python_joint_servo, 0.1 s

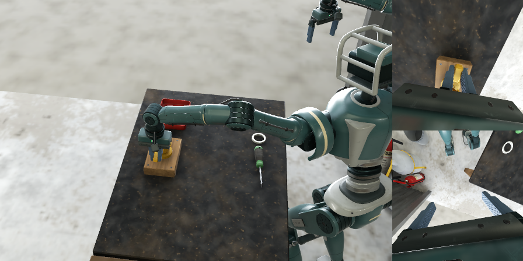R joints 152 20 -120 80 -35 100 -132, 402 -108 1215, 0 0 -100, 0 100 0, 110. L joints -9 124 -34 66 -38 72 101, 306 688 974, 1 0 -100, 61 79 0, 17. Torso joints 323. Base. Camera -790 1152 2204, 64 -37 -68, -48 -88 2
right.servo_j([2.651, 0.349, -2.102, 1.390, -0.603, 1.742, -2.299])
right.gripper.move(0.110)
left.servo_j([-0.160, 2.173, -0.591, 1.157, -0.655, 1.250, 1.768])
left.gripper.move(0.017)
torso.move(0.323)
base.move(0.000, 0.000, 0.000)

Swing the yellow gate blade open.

right.servo_j([2.649, 0.347, -2.103, 1.387, -0.604, 1.742, -2.301])
left.servo_j([-0.351, 2.147, -0.418, 1.007, -0.718, 1.290, 1.583])
left.gripper.move(0.000)
base.move(0.000, 0.000, -0.001)
